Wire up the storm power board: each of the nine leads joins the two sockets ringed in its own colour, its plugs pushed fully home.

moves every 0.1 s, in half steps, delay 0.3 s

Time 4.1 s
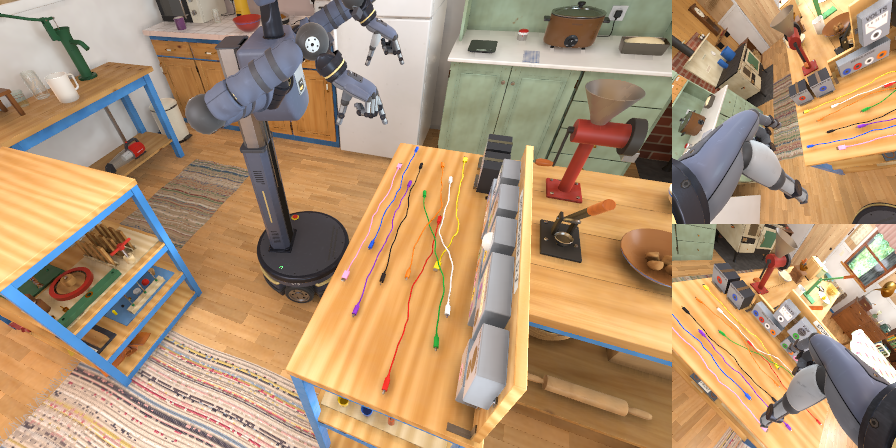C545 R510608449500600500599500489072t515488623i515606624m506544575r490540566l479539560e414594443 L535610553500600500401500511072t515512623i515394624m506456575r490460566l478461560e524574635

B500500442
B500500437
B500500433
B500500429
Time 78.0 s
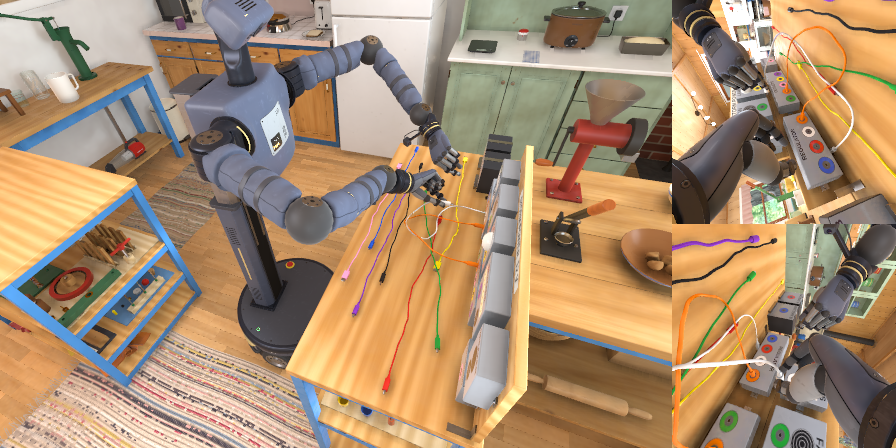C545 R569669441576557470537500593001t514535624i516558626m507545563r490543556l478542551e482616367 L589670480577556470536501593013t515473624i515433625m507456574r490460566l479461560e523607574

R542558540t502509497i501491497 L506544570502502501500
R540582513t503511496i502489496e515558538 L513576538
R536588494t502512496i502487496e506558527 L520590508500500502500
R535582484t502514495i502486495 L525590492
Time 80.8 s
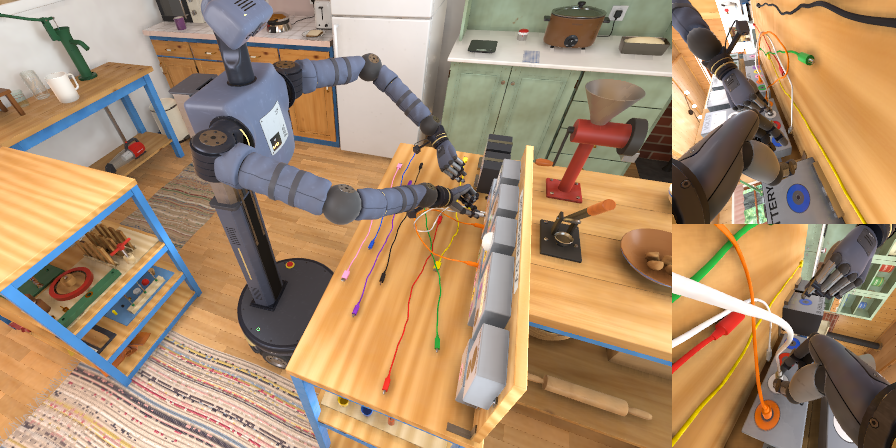C545 R600694449578555470536500593001t515536624i516558626m507545563r490543556l478542551e497634398 L602694497576557470537500593013t515473624i515433625m507456574r490460566l479461560e523622573

R510502489i504480492
R511502487
R514502489t501519493
R512502491
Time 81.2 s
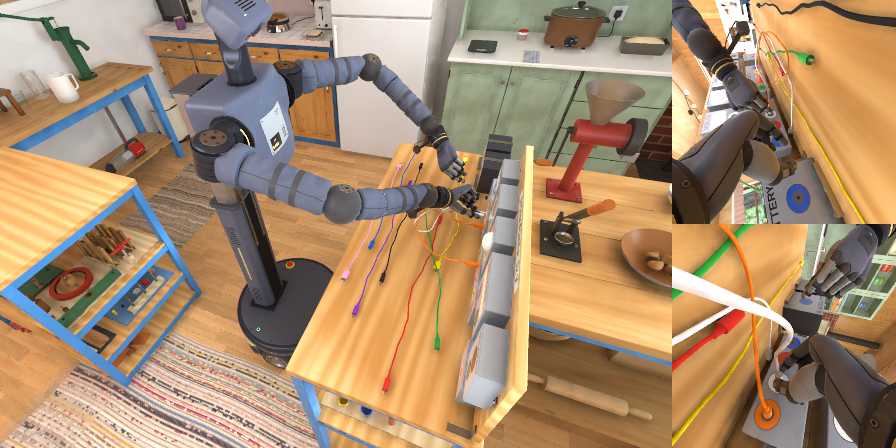C545 R601694449578555470536500593000t515536624i519558626m507545563r490543556l478542551e497634398 L602694497576557470537500593013t515473624i515433625m507456574r490460566l479461560e523622573

hold
Rt503518493i495480490r500500499
L504502499
Rt506518493i493480490
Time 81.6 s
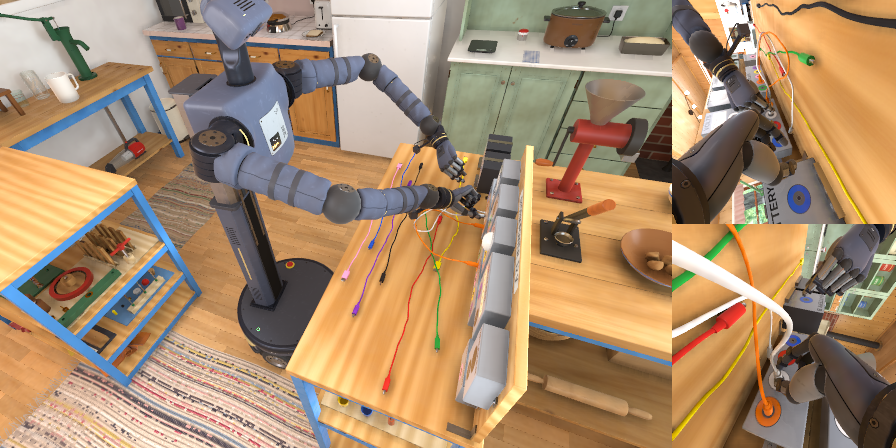C545 R601694448578555470536500593000t515537623i524557626m507545563r490543556l478542551e497633398 L602694497576557470537500593013t515473624i515433625m507456574r490460566l479461560e523622573

Rt510517493i491482491
R508502498t513519493i493479490
R512500497t515520492i497479490
R515498494t516523491i501480491
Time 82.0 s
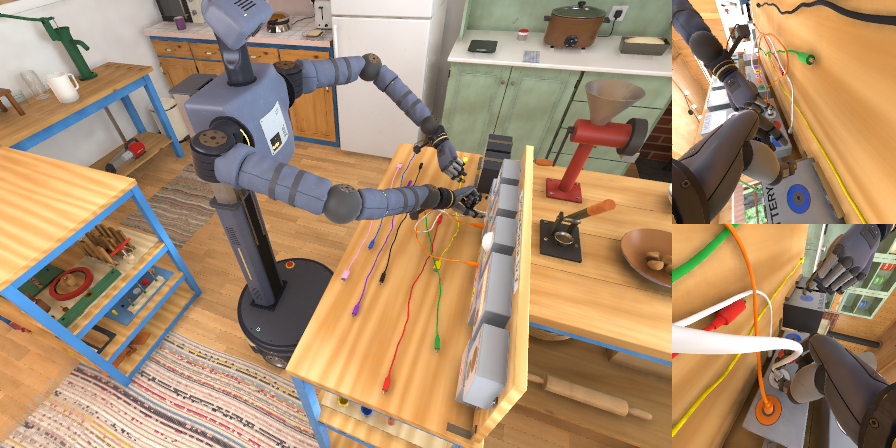C545 R602694448578554470536500593000t509540622i526554625m507545563r490543556l478541551e497633398 L602694497576557470537500593013t515473624i515433625m507456574r490460566l479461560e523621573

R517500492i502481492
R516502488
Rt503523490
R508508490500502500500t500523490i499478489
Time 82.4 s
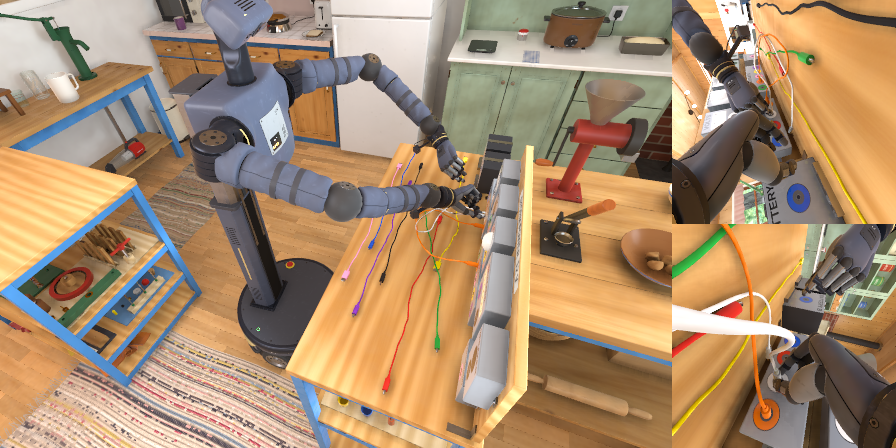C545 R603693449578554470536500593000t519536624i517555625m507545563r490543556l478541551e497633400 L602694497576557470537500593013t515473624i515433625m507456574r490460566l479461560e523621573

hold
hold
R508504492t502522491i502480491
R507504494t501519492i502484493
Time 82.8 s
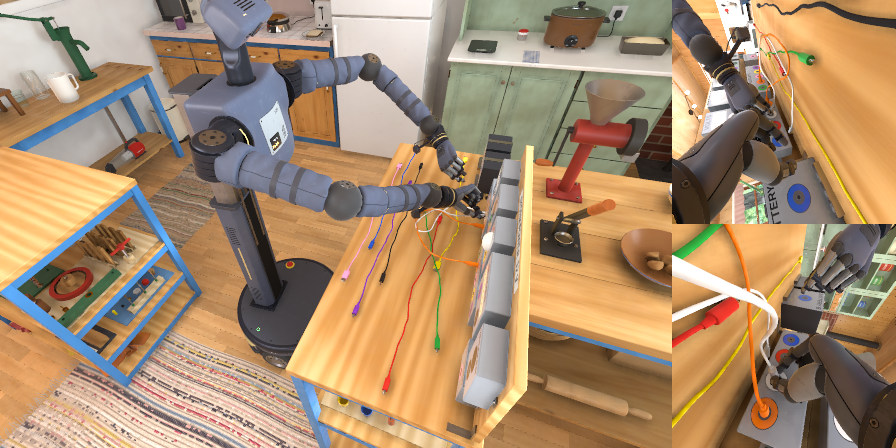C545 R603693448578554470536500593000t521537624i519556625m507545563r490543556l478541551e498633400 L602694497576557470537500593013t515473624i515433625m507456574r490460566l479461560e523621573

R505502495t499516494i502488496
R501504498t499509497i501493498
Rt497507498i502490496
Rt497509497i502488495
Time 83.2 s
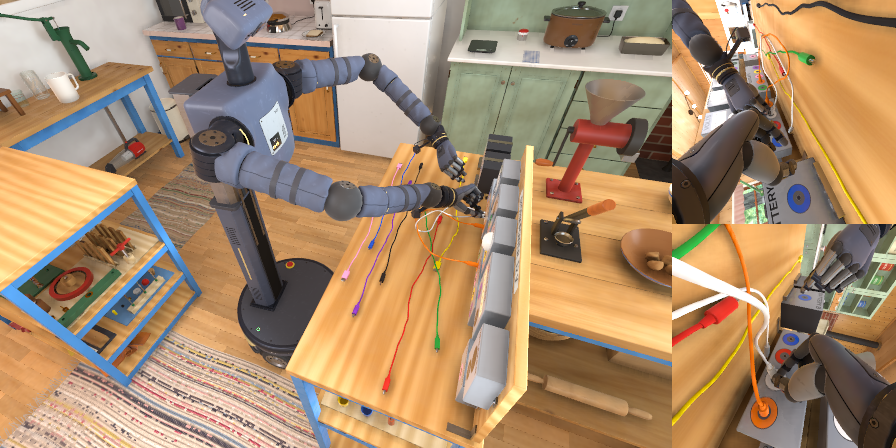C545 R604693448578554470536500593000t520542622i517552624m507545563r490543556l478541551e497633400 L602694497576557470537500593013t515473624i515433625m507456574r490460566l479461560e523621573

hold
Rt496499502i499504501m500499511r500498510l500498508
Rt496491502i499509501m500499508r500498507l501498506
Rt497485501i499514501r500499505l500499504
Rt499484500i499512500m500500502r500500502l500500502
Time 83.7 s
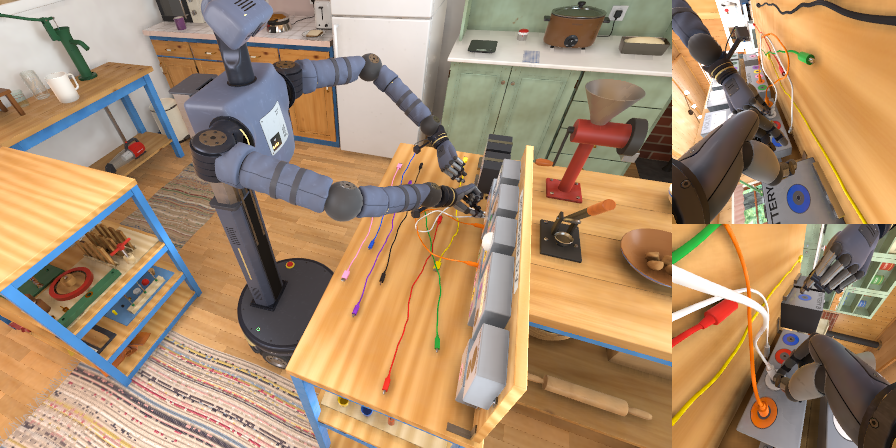C545 R603693448578554470536500593000t519542623i517552624m507545563r490543556l478541551e497633400 L602694497576557470537500593013t515473624i515433625m507456574r490460566l479461560e523621573

Rt500491500m500500502
Rt500498500i499502500r500500502
Rm499500502r500500502l501500501
hold
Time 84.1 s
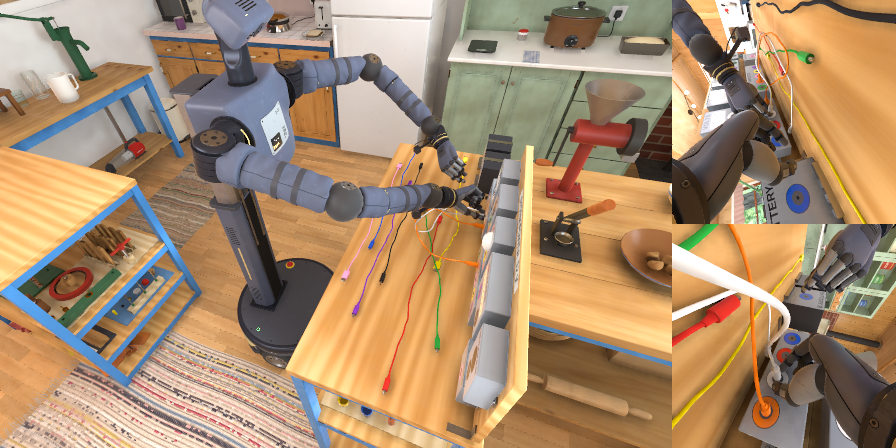C545 R604693448578554469536500593010t515529624i516565625m507544572r490541563l478539558e497633400 L602694497576557470537500593013t515473624i515433625m507456574r490460566l479461560e523621573

hold
hold
hold
R492504502
R485508506500500498500
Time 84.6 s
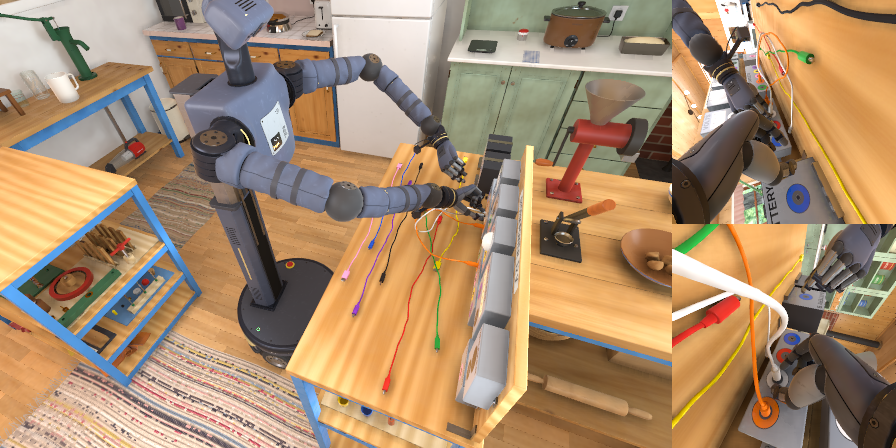C545 R604693448578554470536500593013t515527624i515567625m506543574r490541566l479539559e497633400 L602694497576557470537500593013t515473624i515433625m507456574r490460566l479461560e523621573

R481510508499500496500
R483508506499502496500
R490504502
hold
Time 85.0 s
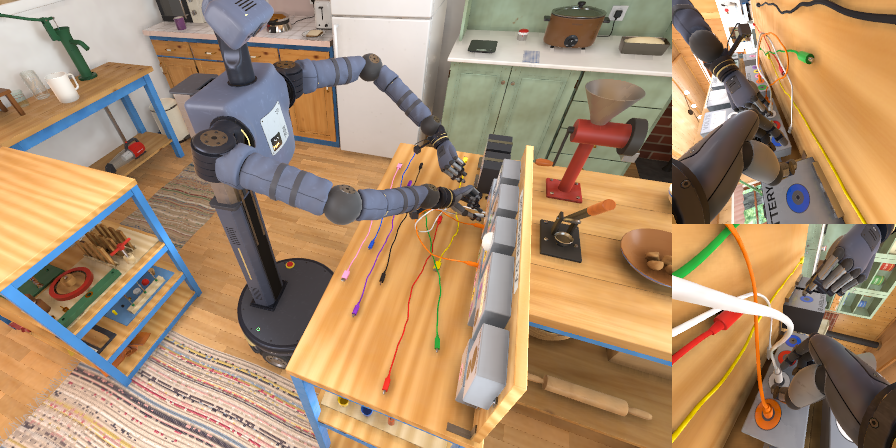C545 R602694449579554469536500593013t515527624i515567625m506543574r490541566l479539559e497635399 L602694497576557470537500593013t515473624i515433625m507456574r490460566l479461560e523621573

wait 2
R500500502t500505500i500495500
hold
Ri501495500
Rt500504500i501495500
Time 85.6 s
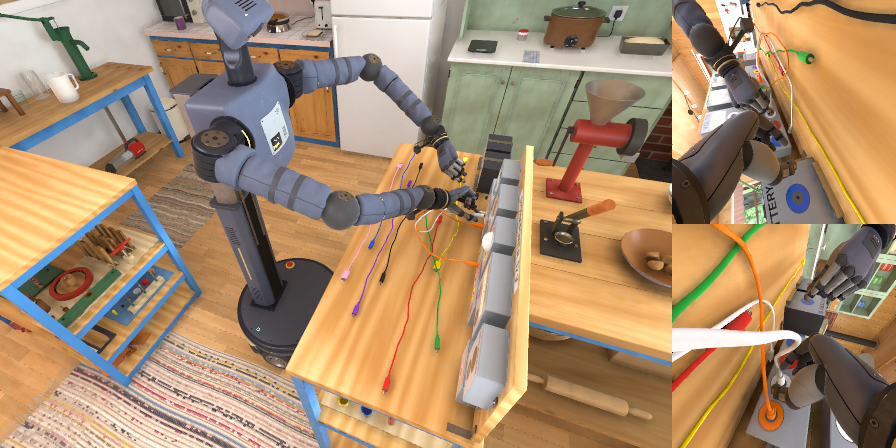C545 R600695449579553469537500593013t515527624i515567625m506543574r490541566l479539559e495638397 L602694497576557470537500593013t515473624i515433625m507456574r490460566l479461560e523621573

Rt500504500i501495500
Rt500504500i500495500
Rt500499500i500495500
Rt500505498i500494498m500500499r500500499
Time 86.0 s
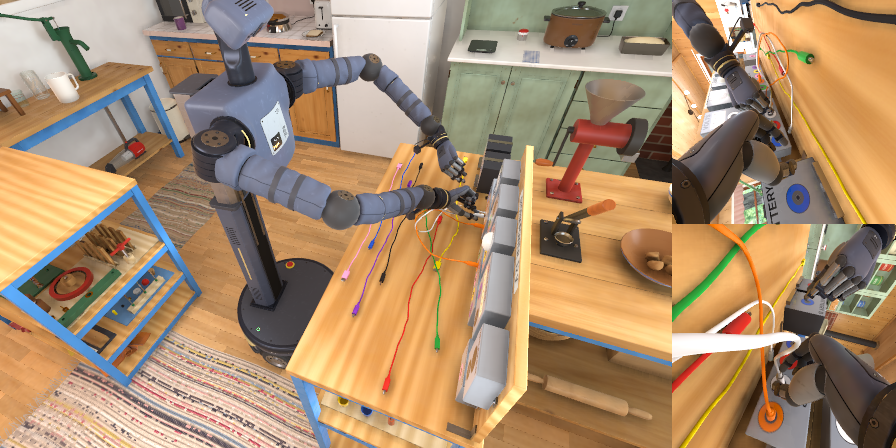C545 R600695450579552469537500593005t515532624i516561626m506543574r490541566l479539559e495638398 L602694497576557470537500593013t515473624i515433625m507456574r490460566l479461560e523621573

Rt501513496i502489495m500500497r500500497l500500498
Rt502519493i503485493
Rt502518494m501500497r500500497l501500497
Rm501500497r500500497
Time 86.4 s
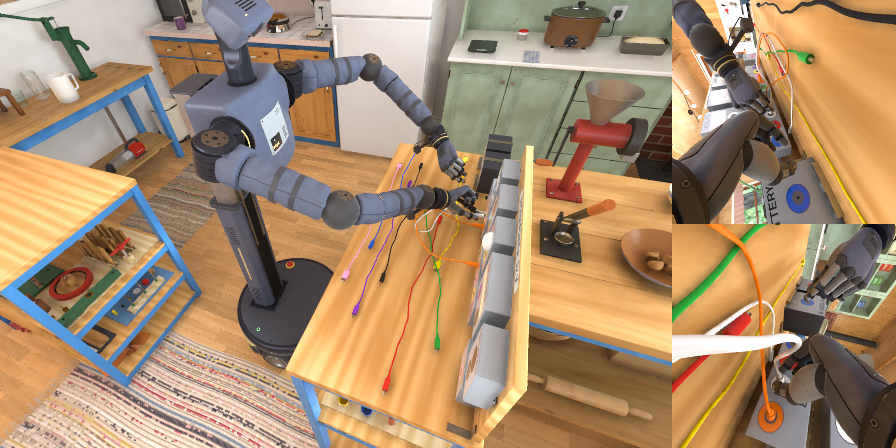C545 R600695450579552469537500593003t515532625i516557626m506543574r490541566l479539559e495638398 L602694497576557470537500593013t515473624i515433625m507456574r490460566l479461560e523621573

Rm500500497r500500497l501500498
Rm500500497r500500497l500500498
hold
Rm500500497r500500497l500500498
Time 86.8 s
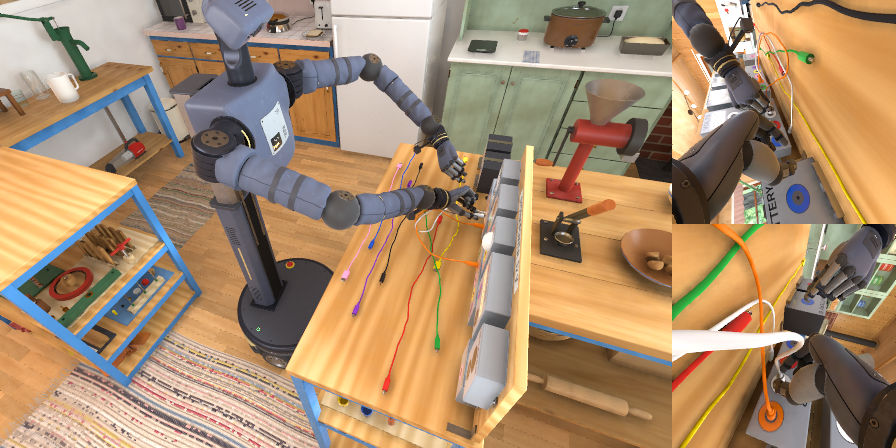C545 R600695449579552469537500593001t515535624i517557625m507544570r490540562l479539556e495638398 L602694497576557470537500593013t515473624i515433625m507456574r490460566l479461560e523621573

hold
Rm500500497l500501498
Rm500500497r499501498
hold
R500498502500500502500t503526489i504476489m500501499r500502499l500501499
R502496501502502508500t505534484i506469483
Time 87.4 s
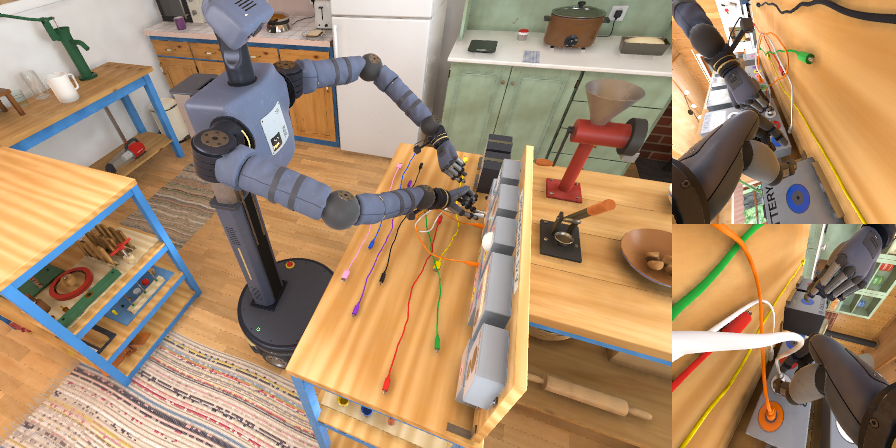C545 R600695449579552469537500593001t515535624i517557625m507544565r491540558l479540552e495638398 L602694497576557470537500593013t515473624i515433625m507456574r490460566l479461560e523621573

R504494499505502511500t505534483i506468482r500502499
R506494499505504511500
R505494497502504510500
Rm500500499
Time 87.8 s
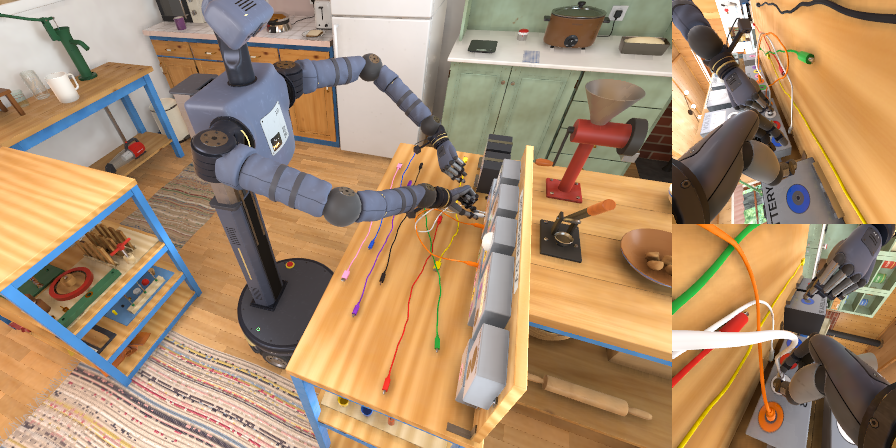C545 R600695450577556468538500593000t515536624i516557625m507545563r490542556l478541551e496635398 L602694497576557470537500593013t515473624i515433625m507456574r490460566l479461560e523621573

hold
hold
R504502493500496498500
R506502490500490498500
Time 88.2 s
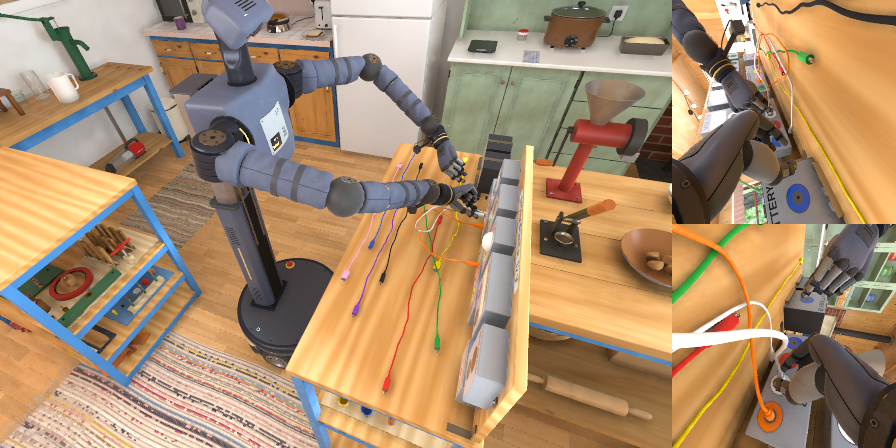C545 R600694450573560468539501592000t516536624i517557625m507545563r490543556l478541551e498630400 L602694497576557470537500593013t515473624i515433625m507456574r490460566l479461560e523621573

R507502488500486498500
R507500486500488498500
R507500488500492498500
hold
hold
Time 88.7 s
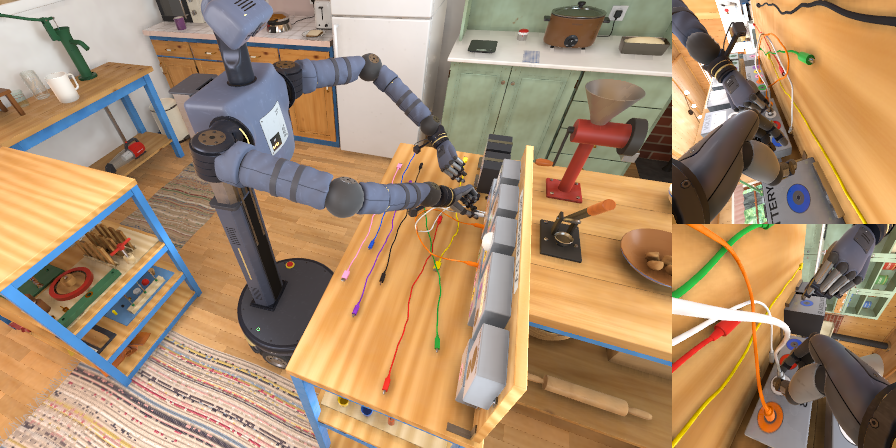C545 R601695449576560473533500594000t517536623i517557625m507545562r490543556l478541551e498629399 L602694497576557470537500593013t515473624i515433625m507456574r490460566l479461560e523621573

R510502489500500502500
R514500489500498502500t502532484
R517498486500496502500
R517498484
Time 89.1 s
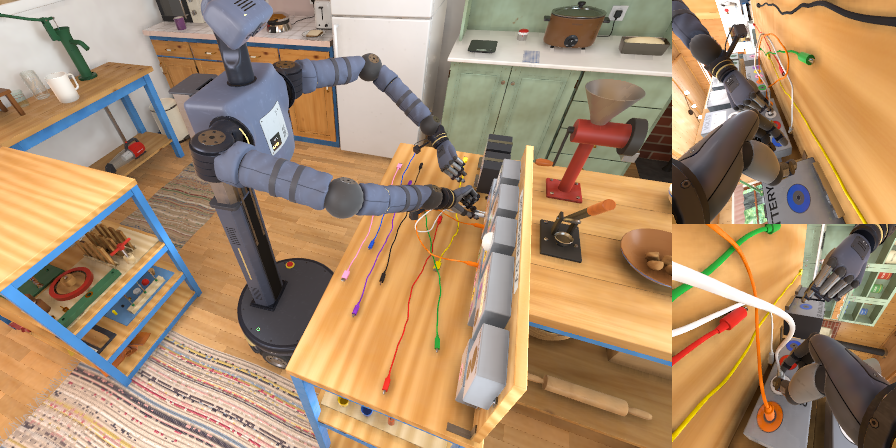C545 R600694449577559476529500596000t517536623i517557625m507545562r490543556l478541551e498629399 L602694497576557470537500593013t515473624i515433625m507456574r490460566l479461560e523621573

R517500486
hold
hold
hold
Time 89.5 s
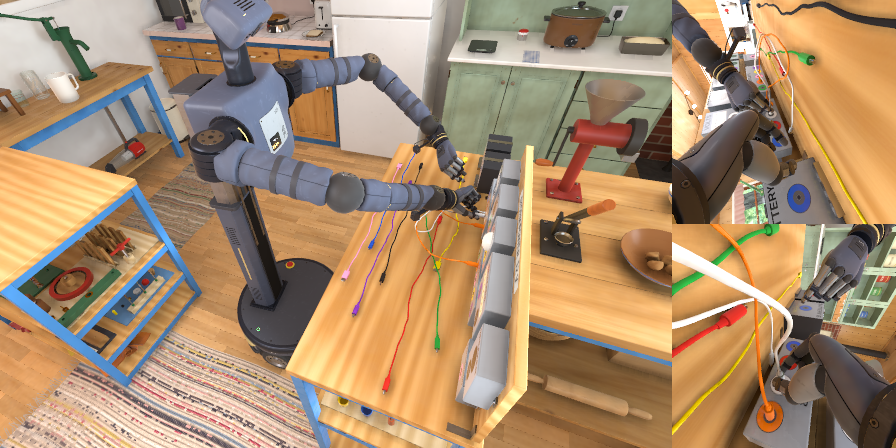C545 R601694449577561479526500596000t517537623i517557625m507545562r490543556l478541551e499627400 L602693497576557470537500593013t515473624i515433625m507456574r490460566l479461560e523621573

R515500486500502502500
R517498486501502504500
R519498485501500504500
R517500486
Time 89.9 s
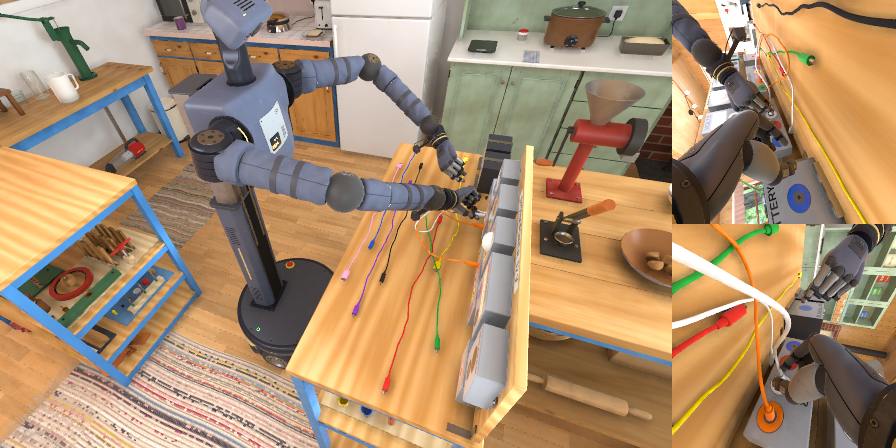C545 R601695449577561479526500596000t518537623i517557625m507545562r490543556l478541551e499627400 L602693497576557470537500593013t515473624i515433625m507456574r490460566l479461560e523621573

hold
hold
Rt500531484i506467481
hold
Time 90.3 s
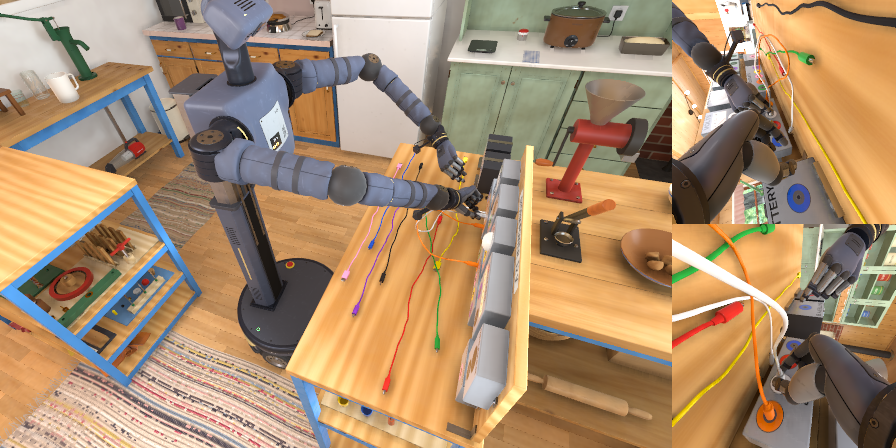C545 R602694449575563481526499597000t518537623i517557625m507545562r490543556l478541551e500623403 L602694497576557470537500593013t515473624i515433625m507456574r490460566l479461560e523621573

hold
R508500490
R503500495
R500500498
R497498503
R497498503
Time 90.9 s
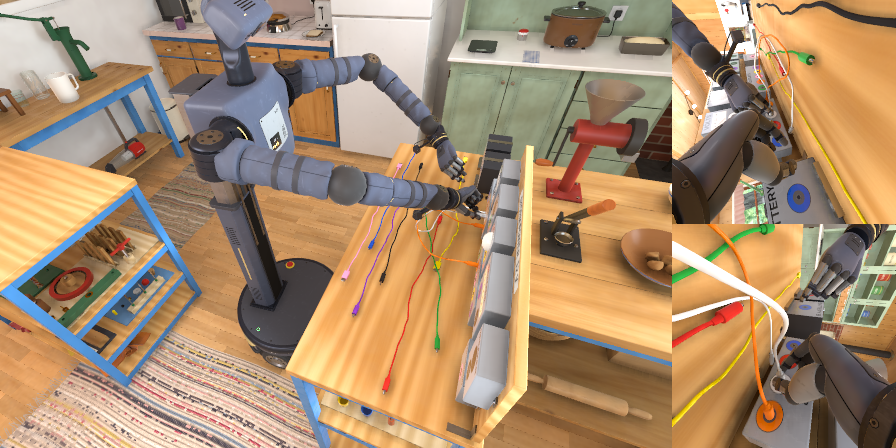C545 R602694449575563481526499597000t517537623i517557625m507545562r490543556l478541551e500623402 L602694497576557470537500593013t515473624i515433625m507456574r490460566l479461560e523621573

hold
hold
R496498501500498500500t500517494i503482492 Lt500496500i500504500
Rt501500500i500499500
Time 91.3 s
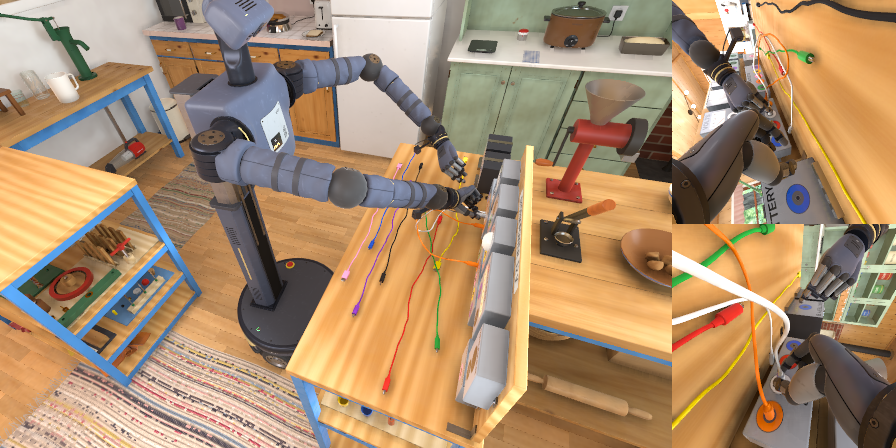C545 R602694449575563480527499596000t516537623i516557625m507545562r490543556l478541551e500624401 L602694497576557470537500593013t515473624i515433625m507456574r490460566l479461560e523621573

Rt500499500i500501500 Lt500499500i500501500
Rt500498500i499502500 Lt500496499i500503499r500500499
Rt500498499i500503499 Lt500499500i500501500r500500499
Rt500495500i500506500m500500502r500499502l500499502 Lt500496499i500504499
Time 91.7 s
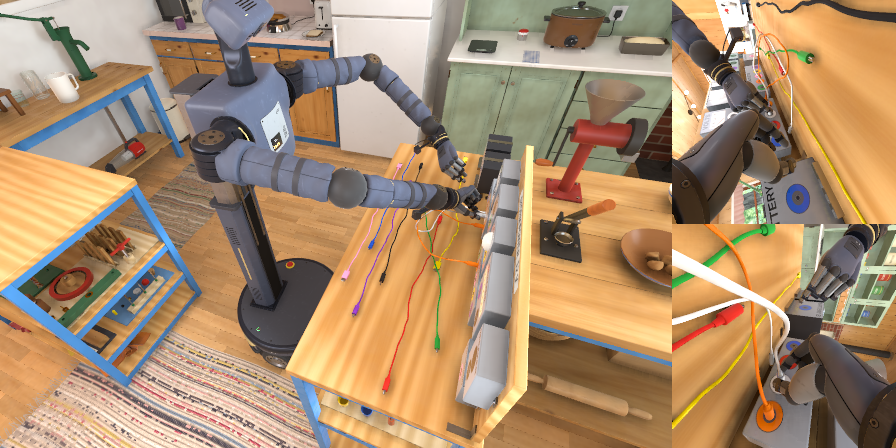C545 R601694449575563480526499597002t516535624i516559626m507545562r490543556l478541551e500624401 L602694497576557470537500593008t515470624i515437625m507456574r490460566l479461560e523621573

Rt499494500i499505500m500499507r500497503l500499504 Lt500492498i501508498m500500497r500500497l500500497
Rt499496501m500499505r500499505l500499503 Lt501488496i502512496
R487498505i499501500m500500504r500499503l501499505 L489496505m500500497r500500497l501500497
R460492515m500500502r500500502 L468492512t500505502i499494502m499500502r500500503l500500502
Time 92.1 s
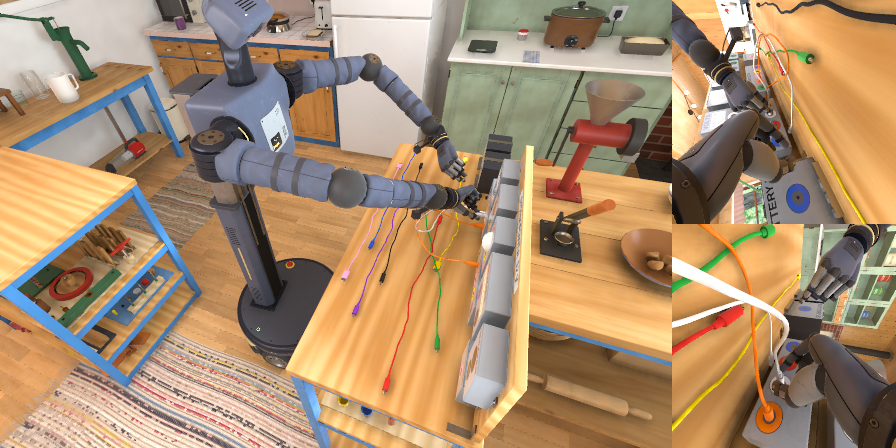C545 R601694449575563480526499597008t516530624i516563625m507545564r490542557l478541552e500624401 L602694497576557470537500593004t515467623i516439624m507456574r490460565l479461559e523621573

R435480521r500500502l501499504 L449482520t499510503i498490503r500500502l500501502
R417464521500500498500m500500502r500500502l500500502e477490436 L438470523500502502500r500500502l500500502
R410452519m500500502r500500502e473482435 L437458519501504504500m500500501r500500501l500500501
R412446512500500498500m500500502r500500502e471478439 L442448514501506506500i500499501
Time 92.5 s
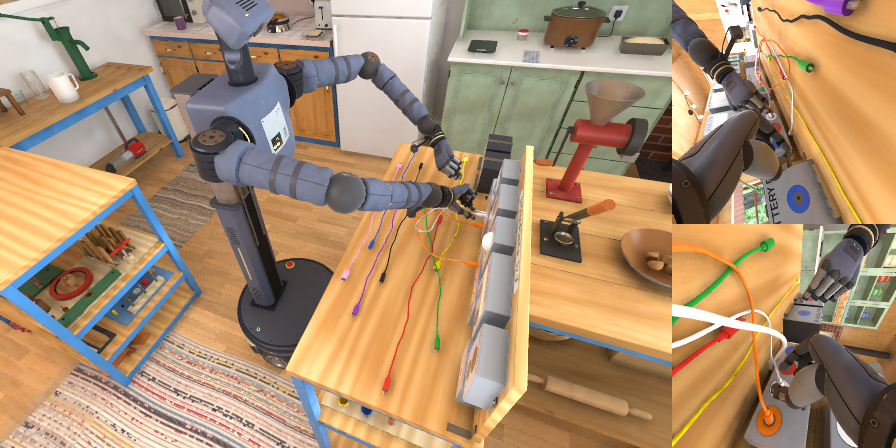C545 R596693451575563480526500597012t515527624i515566625m507544569r490541561l479539558e498624397 L598693499576558470537500593000t516462622i516444623m506456572r490460564l479461558e521621576

R419446506500502498500m499500502r500500502e474474449 L451444509502506508500
R425450505500502498500m499500502r500500502 L458446506502506508500
R435456503498500499500m500500502 L464452504502506508500
R445464502498500499500m500500502r500499501 L470460505504506507500
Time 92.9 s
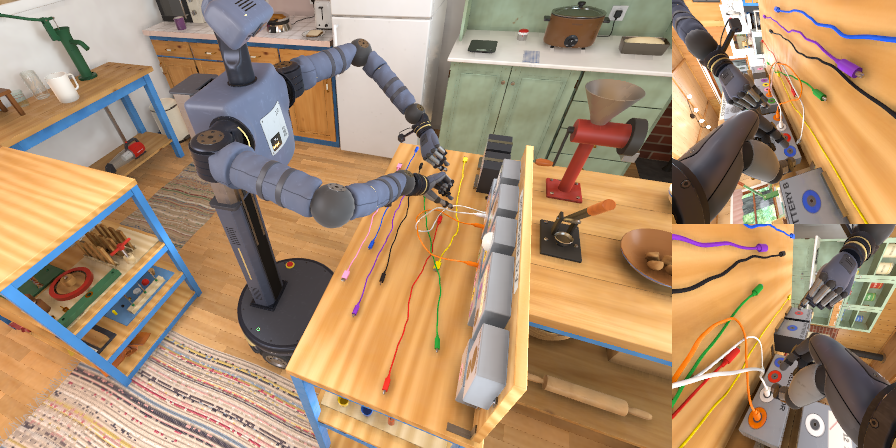C545 R577683454576562480526500597012t515527624i515566625m507543571r490541564l478539559e492621383 L585683502573560468540501592007t515469624i515438625m506456574r490460566l478461559e515612586

R462474503 L480472503e486472509
L492488500
hold
hold
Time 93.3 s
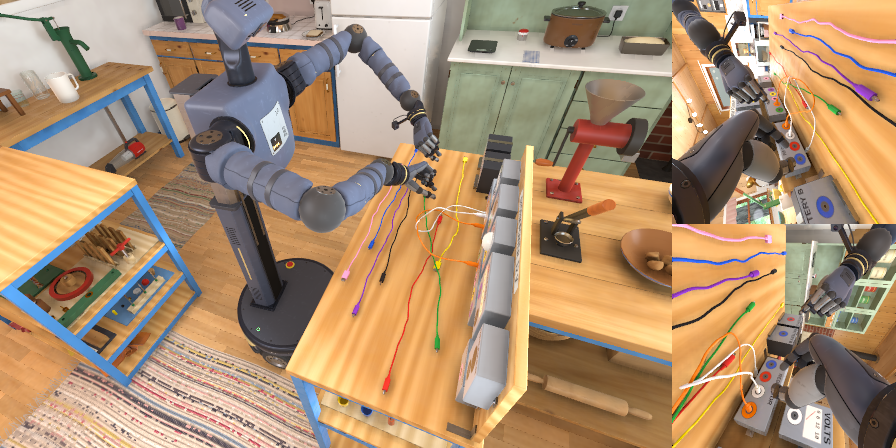C545 R564673455577560479527500596012t515527624i515566625m506543574r490540566l479539559e488616375 L577674503569564466543501590007t515469624i516438626m506456574r490460566l478461559e511601589

hold
hold
L498498500
hold
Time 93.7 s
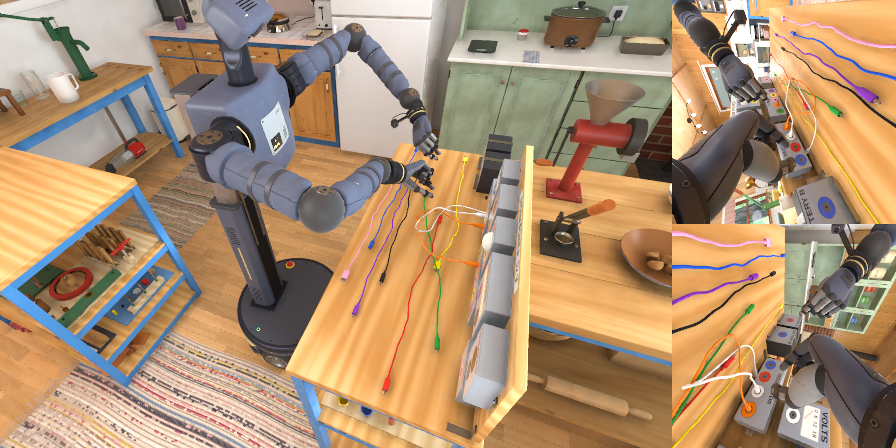C545 R563673455577560479527500596012t515527624i515566625m506543574r490540566l479539559e487615374 L577673503569564466543501590007t515469624i516438626m506456574r490460566l478461559e510600590

hold
hold
B503500495
B510500482
B518499467
